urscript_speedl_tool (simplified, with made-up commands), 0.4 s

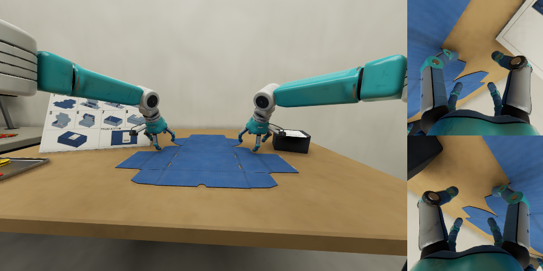R 210 164 564, 4 82 57, -100 1 5, 79, tips 0 -46 123, 46 0 123, 0 46 123, -46 0 123. L -187 167 586, 3 82 57, -100 -1 6, 79, tips 0 46 123, 46 0 123, 0 -46 123, -46 0 123. Base. Head 0 14. Camera 206, 0 25 97, 100 0 0

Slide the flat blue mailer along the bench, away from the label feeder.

right: speedl(in_tool([0.038, -0.003, -0.014, 0.00, 0.02, 0.00]), a=5)
right: rq_move(95)
right: set_thumb([0.000, 0.000, 0.000])
right: set_index([0.000, 0.000, 0.000])
right: set_middle([0.000, 0.000, 0.000])
right: set_ring([0.000, 0.000, 0.000])
left: speedl(in_tool([0.037, -0.004, -0.015, 0.00, 0.00, 0.00]), a=5)
left: rq_move(96)
left: set_thumb([0.000, 0.000, 0.000])
left: set_index([0.000, 0.000, 0.000])
left: set_middle([0.000, 0.000, 0.000])
left: set_ring([0.000, 0.000, 0.000])
set_base([0.000, 0.000, 0.000])
set_head([0.00, 0.00])
